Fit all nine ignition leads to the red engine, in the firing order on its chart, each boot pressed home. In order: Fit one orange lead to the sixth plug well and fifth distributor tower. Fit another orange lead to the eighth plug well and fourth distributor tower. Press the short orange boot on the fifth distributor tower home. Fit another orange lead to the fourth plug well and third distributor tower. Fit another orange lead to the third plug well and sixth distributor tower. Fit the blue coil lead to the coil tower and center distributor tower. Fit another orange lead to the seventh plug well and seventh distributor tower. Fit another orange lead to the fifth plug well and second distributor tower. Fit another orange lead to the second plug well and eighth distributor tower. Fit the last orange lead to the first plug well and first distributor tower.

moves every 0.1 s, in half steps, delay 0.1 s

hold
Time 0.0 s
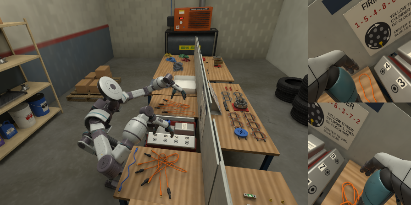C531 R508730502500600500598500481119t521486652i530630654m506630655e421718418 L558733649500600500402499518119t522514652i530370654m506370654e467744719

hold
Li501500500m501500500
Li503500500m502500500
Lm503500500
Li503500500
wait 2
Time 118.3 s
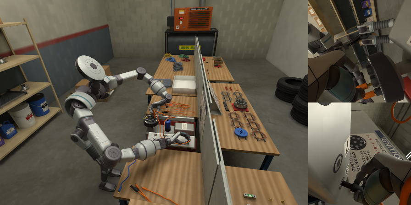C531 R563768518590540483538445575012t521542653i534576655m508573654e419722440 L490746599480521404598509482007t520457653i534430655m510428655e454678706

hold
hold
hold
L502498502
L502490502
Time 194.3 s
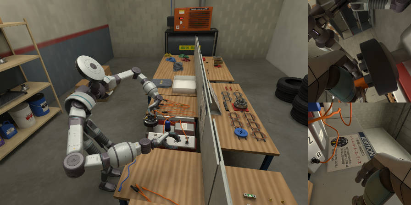C531 R532732476587549489538451578035t521530653i534585654m509585654e377701409 L491749592530517406594512532006t520454652i532428655m508429655e438682721

hold
hold
L516522503500498508500
L518524503498498512500
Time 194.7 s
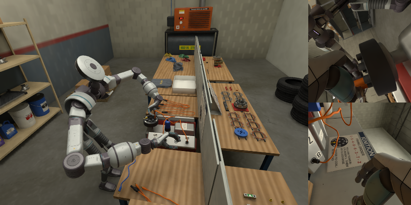C531 R532732476587549489538451578035t521530653i534585654m509585654e377701409 L491749592530517406594513532006t519454652i532428655m508428655e438683721

L516526507492498506500
L512526508488496496500e502514496
L508524508494496486500
L504522504507496480500
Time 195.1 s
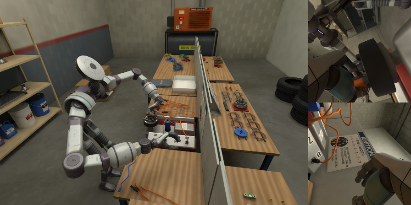C531 R532732475587549489538451578035t521530653i534585654m509585654e376701409 L492750592530510405594516531006t518453652i532428655m508427656e438685720

L502520498517496485500
L504518494522498493500
L510516492524498503500
L514516490522498513500
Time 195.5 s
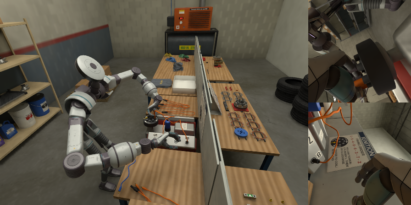C531 R532732476587549489538451578035t521530653i534585654m509585654e377701409 L491750592531515406594506533006t518454652i532428655m508428656e437682722

L518518493511498518500
L522522497499500520500
L520524503492498512500
L516524505488496500500
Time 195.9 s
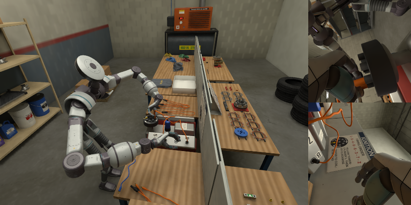C531 R532731476587548489538451578035t521530653i534585654m509585654e376701409 L492749592528523407593516532005t518453652i532427655m508426656e439681720

L512524502492496492500
L510522500500498490500
hold
hold
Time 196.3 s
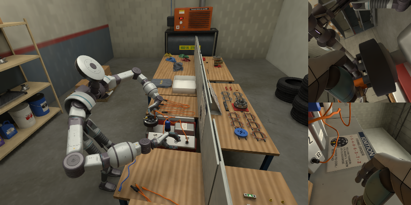C531 R532731476587549489538451578035t521530653i534585654m509585654e376701409 L492750592529517406594513532006t518453652i532427656m508427656e438683721

hold
hold
hold
hold
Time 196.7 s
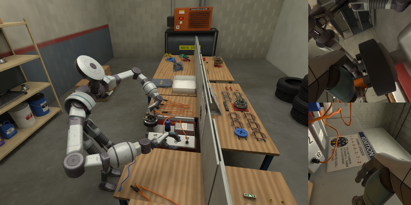C531 R532731476587549489538451578035t521530653i534585654m509585654e376701409 L492750592529517406594513532006t518453652i532427656m508427656e438683721

hold
L506514500
L502506500
L502500500
L502496500
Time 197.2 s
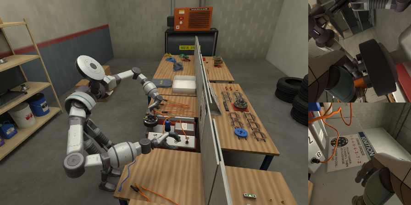C531 R533732476587549489538451578035t521530653i534585654m509585654e377701409 L491749592530517406594513532006t519453652i532428655m508427656e437682722

L502496500e502490500
L502496500
hold
hold
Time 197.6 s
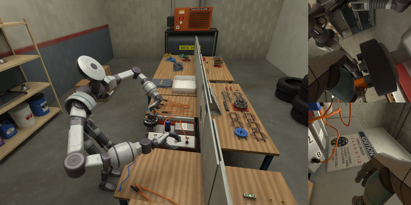C531 R533732476587549489538451578035t521530653i534585654m509585654e377701409 L491749592530518406594513533006t520454652i533428655m508427656e437681722

hold
L502500500t508457478i496527488m498526486
L502500502t505476490i498514494m499514492
L500486510t502501499i500498498m500498497
L495472520t501512501i501491499m499491499
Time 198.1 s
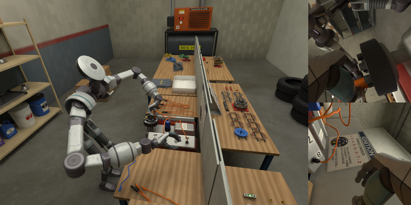C531 R533732476587549489538451578035t521530653i534585654m509585654e376701409 L491749593530518406594513533007t521455652i533427655m509427655e437681722

L491462530t500513501i501490499m500490499
L487466538
L482476549t500504500i500497500m500498500
L482484559500500500500
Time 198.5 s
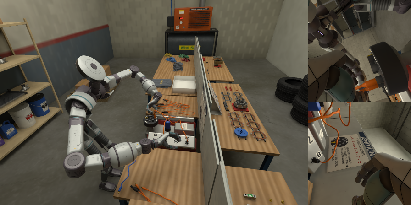C531 R533732476587549489538451578035t521530653i534585654m509585654e377701409 L489741601531518407594512533029t521466653i534418654m509417654e428679728

L482488561
L482488553
L489494532
hold
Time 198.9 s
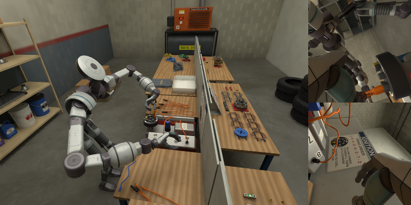C531 R533732476587549489538451578035t521530653i534585654m509585654e377701409 L485739611531518407594512533027t521466653i534418654m509418654e419679733

hold
hold
L500500500
hold
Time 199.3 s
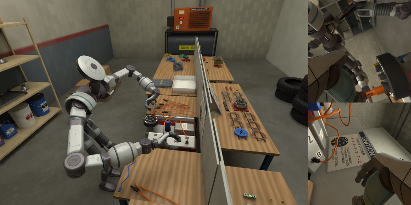C531 R533732476587549489538451578035t521530653i534585654m509585654e377701409 L486739611531518407594512533027t521466653i534418654m509418654e419679733

L498500502
L498500500
L498500500e500494500
Le504490498
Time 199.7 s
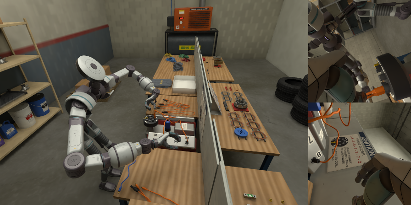C531 R533732476587549489538451578035t521530653i534585654m509585654e377701409 L485739611531518407594512533027t521466653i534418654m509418654e419678733

hold
hold
R494468500 L503470516
R488436502 L509440532t500503500i500498500m500497500
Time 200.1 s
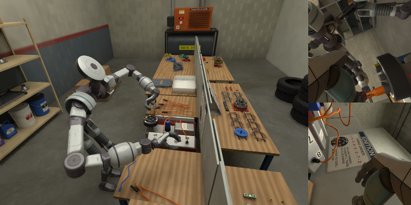C531 R533731476587549489538451578035t521530653i534585654m509585654e376699409 L486737612531518407594513533027t521466653i534418654m509418654e418677734

R482404503 L515418545504498502500t500506500i500494500m500494500
R480398505 L525418545508494508500t500509500i500492500m500492500
R480392503e486418490 L541436527513490516500
R480396507t500498500i500503500m500503500e486432494 L556464508519486523500
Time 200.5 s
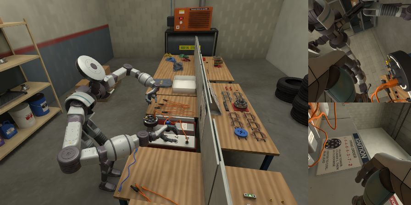C531 R528709477587548489538451578035t521530653i534585654m509585654e374682406 L491721621533525409591516538043t521474653i534410654m509411654e411675737

R479404519496498500500t500495500i500506500m500505500 L560482494523484525500
R477414539494496498500m500505500 L560488492523482525500
R472440569490492494500 L558488494523482525500
R471470593484488491500 L560486496523482525500
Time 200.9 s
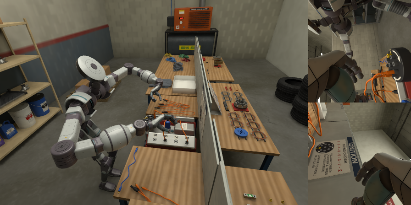C531 R523691484588546489534453582045t521526653i534591654m509590654e373671405 L504719620536547419582525551045t521475653i534409654m509410654e418672734

R472488605482488491500 L560486494525484525500e545468475
R473492603482488491500 L562488492525484525500e545462473
R473494603482488489500 L562488492523482525500e547462470
R471492603484488489500 L560488492523482525500
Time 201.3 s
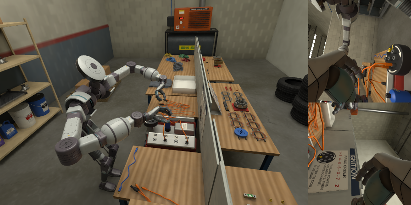C531 R517689506592538491524463590045t521525653i534591654m509591654e380669408 L517717620534566433570529565045t521475653i534409654m509410654e427664728

R470490605484488489500 L560486492525482525500
R473490603482488491500e555480520 L560488492525482525500
R473490603482488491500e559470526 L560488492523482523500e550454452
R473490603482488491500e565470532 L562490492523482523500
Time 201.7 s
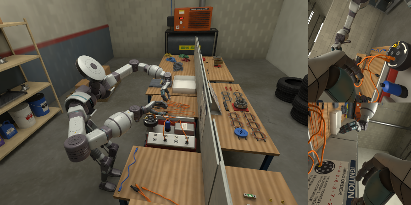C531 R511687528595531495514473595045t521525653i534591654m509591654e392666412 L529716619527582450556529578045t521475653i534409654m509410654e439656719

R471488603482486489500e565472534 L562486492523484523500e556458442
R471492603482486489500e569472538 L560492492525484525500e560482440
R471492603482488491500e571468542 L562494492525482525500
R473490603482488491500e572460550 L564488490525482525500
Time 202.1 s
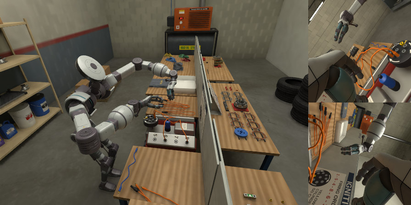C531 R505684550597523500504485599045t521525653i534591654m509591654e407660420 L542714618516593468541523588045t521475653i534409654m509410654e451650706

R471488603484488491500e574460557 L564490492525482525500e561478420
R473492599484488491500e572462560 L562494490525482525500e559498420
R477492585486490492500e560462556 L564496492523484523500
R482492567488492494500e545468544 L564492492523484523500
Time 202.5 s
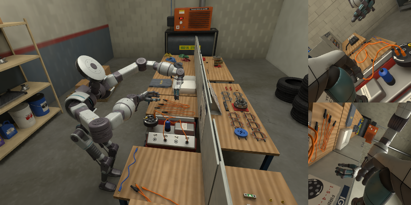C531 R500682571598517505495497600045t521525653i534591654m509591654e421651433 L555712617500599486526514596045t521475653i534409654m509410654e464647688

R489496538e525484525 L552496494521486521500
L540494491518490515500
R498500498500498500500 L522498495510494508500
hold
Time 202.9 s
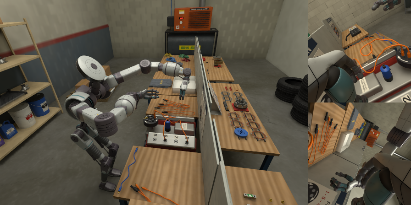C531 R498681576598516507493500600045t521525653i534591654m509591654e425649436 L563711616489599497517505598045t521475653i534409654m509410654e472647671

R498500502
L498502504
hold
hold
